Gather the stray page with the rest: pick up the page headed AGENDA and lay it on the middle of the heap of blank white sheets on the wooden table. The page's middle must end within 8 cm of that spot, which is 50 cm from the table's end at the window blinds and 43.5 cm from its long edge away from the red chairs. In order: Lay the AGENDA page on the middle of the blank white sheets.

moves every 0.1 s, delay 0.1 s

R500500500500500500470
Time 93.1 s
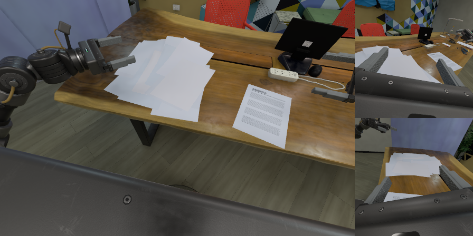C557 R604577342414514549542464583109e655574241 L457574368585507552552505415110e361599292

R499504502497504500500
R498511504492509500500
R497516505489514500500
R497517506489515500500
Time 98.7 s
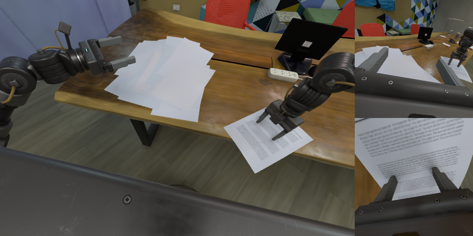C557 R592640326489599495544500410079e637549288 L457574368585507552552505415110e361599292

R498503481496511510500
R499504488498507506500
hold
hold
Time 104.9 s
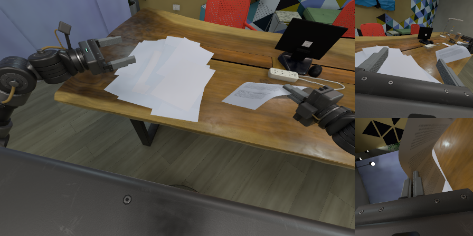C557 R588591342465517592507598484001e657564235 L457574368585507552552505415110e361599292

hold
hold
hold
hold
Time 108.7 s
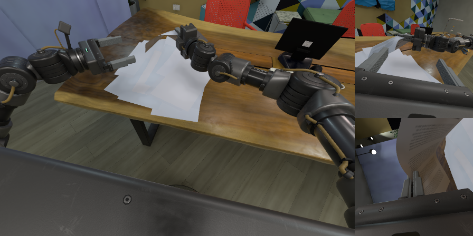C557 R498583416459503591502600497001e578575319 L457574368585507552552505415110e361599292

R485536507498500499500
R497544496497500499500
R504544492497500498500
R505542490497500498500
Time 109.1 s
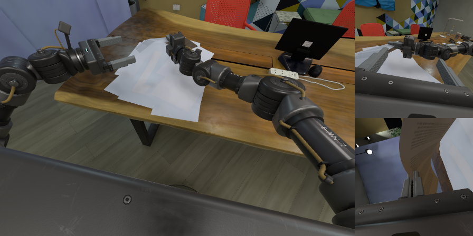C557 R487596422459505591503600495001e565581319 L458574368585507552552505415110e361599292

R504541491496500498500
R503540492491500497500e502509497
R503539493487500495500
R503538494484500494500
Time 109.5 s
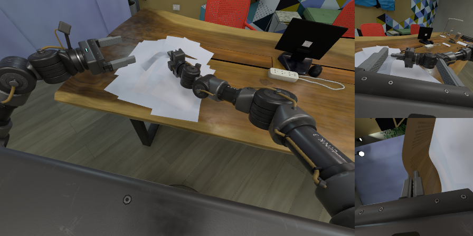C557 R489613418459513590506599488001e565588316 L457574368585507552552505415110e361599292

R503538495482500493500
R502534496483500493500
R501527497486500495500
R500515498492500497500
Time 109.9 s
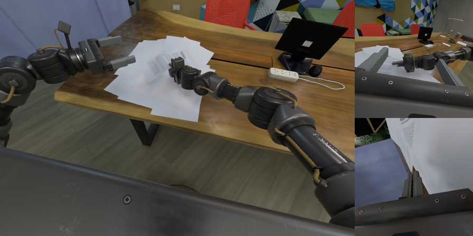C557 R490628416461537585515593466001e564588316 L457574368585507552552505415110e361599292

R501506499
hold
hold
hold
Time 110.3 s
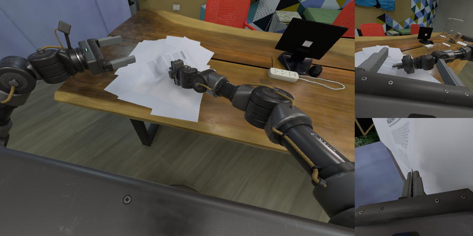C557 R490632416462544582517590460001e562587317 L457574368585507552552505415110e361599292

hold
R500499500500500500532
hold
hold
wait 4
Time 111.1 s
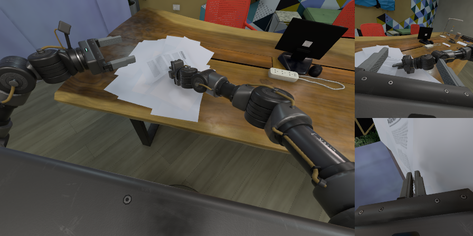C557 R490632416462543582517590460012e562587317 L457574368585507552552505415110e361599292

hold
R500500499
hold
R502499495
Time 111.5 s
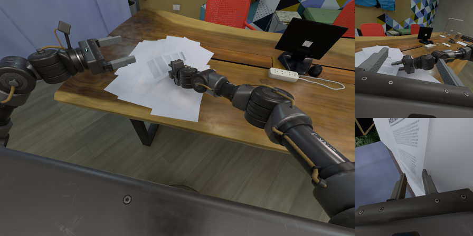C557 R490632415462544582517590460033e562587317 L457574368585507552552505415110e361599292

R507495486499500499500
R511492478498500499500
R514490474498500499500e534495499
R516489472497500499500e535494498
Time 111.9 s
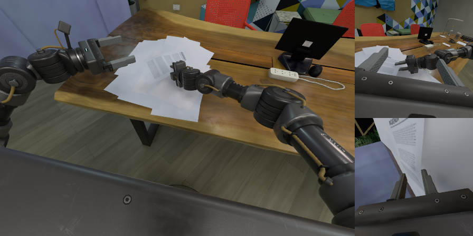C557 R493630409463545581518589458033e569587316 L457574368585507552552505415110e361599292

R519485471497500499500e537492497
R525480473497500499500
R531475475497500499500
R535472477496500498500
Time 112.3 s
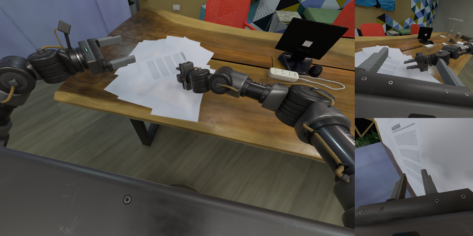C557 R502624398464549579519587455033e584584315 L457574368585507552552505415110e361599292

R537470477496500498500
R536471478496500498500e535477493
R534473480496499499500
R528477483497500499500
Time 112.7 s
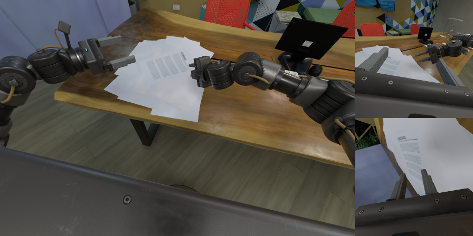C557 R516612388465554577521584451033e600577312 L457574368585507552552505415110e361599292

R521484487497500499500
R512490493
R505495497
hold
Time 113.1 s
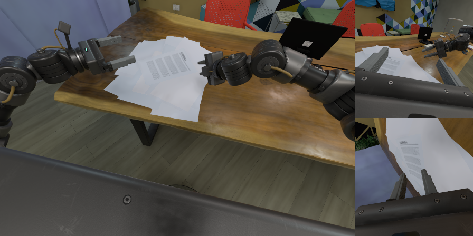C557 R523606384465556575522583448033e607571310 L457574368585507552552505415110e361599292

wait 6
R501500500
hold
hold
hold
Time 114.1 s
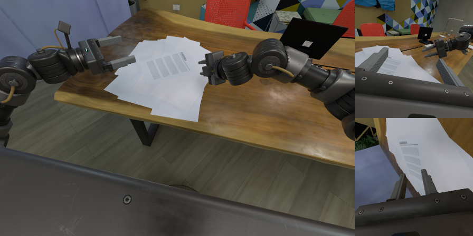C557 R524606384465557575522582448033e608571310 L457574368585507552552505415110e361599292

hold
hold
hold
hold
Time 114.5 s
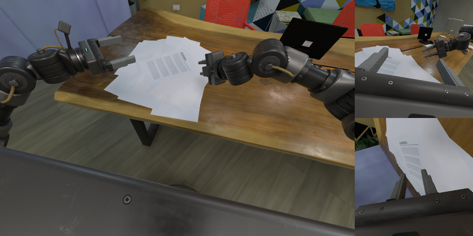C557 R524606384465557575522582448033e608571310 L457574368585507552552505415110e361599292

done
